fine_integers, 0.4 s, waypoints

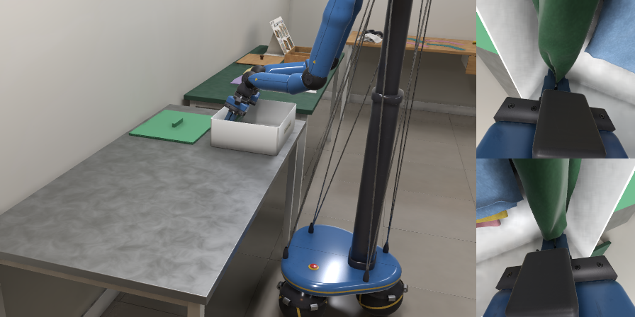R 533 -113 882, 37 -22 -90, 93 10 36, 7. L 531 119 882, 37 23 -90, -93 8 -36, 8. Base. Camera -132 2145 1612, 26 -89 -38, -95 -30 4
53278,-11286,88179,18552,19612,1379,694,53075,11856,88203,-18730,19460,-1332,794,0,0,0

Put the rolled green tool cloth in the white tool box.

53446,-11162,86948,18562,19608,1407,646,53233,11752,86961,-18741,19470,-1389,645,1,-20,0
